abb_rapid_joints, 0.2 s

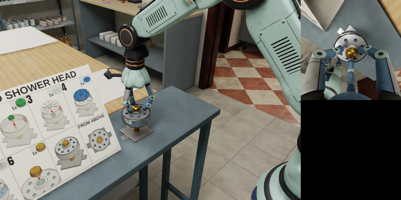R joints 32 26 93 5 54 86, 436 -277 114, 0 0 -100, -52 -86 0, 42, tips 0 -29 147, 25 15 146, -25 15 146. Torso joints 278. Base. Camera 351 447 590, 4 -85 -53, -100 -6 1
MoveAbsJ [32.2,26.4,92.9,5.3,54.3,86.0], vmax, fine, tool0;
g_MoveTo 42.3;
Set_thumb [0.0,-29.2,146.7];
Set_index [25.0,15.0,146.3];
Set_middle [-25.2,14.5,146.3];
Set_torso [278.0];
Set_base [0.0,0.0,0.0];

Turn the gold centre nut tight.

MoveAbsJ [32.4,25.2,92.0,5.2,56.3,86.1], vmax, fine, tool0;
g_MoveTo 55.0;
Set_thumb [0.0,-35.2,146.7];
Set_index [30.9,18.1,146.2];
Set_middle [-31.2,17.5,146.3];
